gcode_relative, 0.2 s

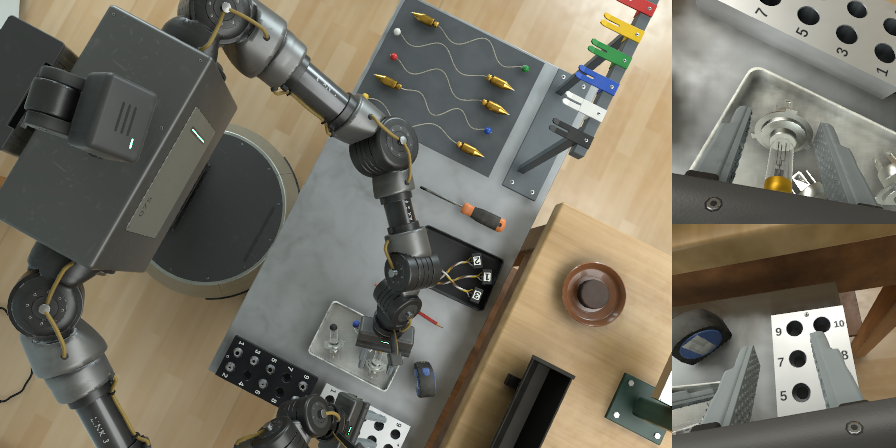R 653 -242 123, 69 8 -72, 11 -99 0, 41. L 607 -135 28, 19 -67 -72, -96 -28 0, 50. Base. Camera 438 -36 1436, -3 9 -100, 88 48 1

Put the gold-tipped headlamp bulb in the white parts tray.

G4 P0
